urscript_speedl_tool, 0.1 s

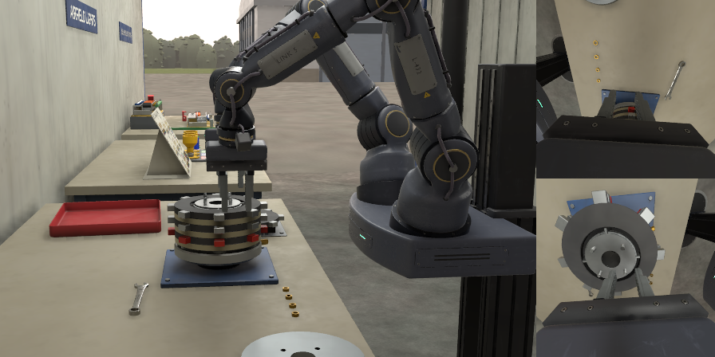R -84 265 1409, 1 99 -12, 99 0 11, 33. L -60 266 1186, -1 99 12, -99 1 -11, 33. Base. Camera 1289, 0 18 98, 100 0 0

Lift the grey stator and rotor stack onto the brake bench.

speedl(in_tool([0.219, -0.055, -0.025, 0.00, 0.00, 0.00]), a=5) # right
rq_move(178) # right
speedl(in_tool([-0.215, 0.051, 0.029, 0.00, 0.00, 0.00]), a=5) # left
rq_move(177) # left
set_base([0.000, 0.000, 0.00])
